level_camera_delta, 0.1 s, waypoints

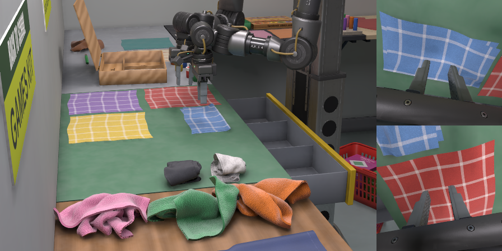R -21 560 1994, -5 100 -1, -98 -5 -18, 33. L 38 563 1804, 0 100 0, -18 0 98, 33. Base. Camera 1437, 0 34 94, 100 1 0

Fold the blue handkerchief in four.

R501500500500500501500 L502532502500500500503 B500500500
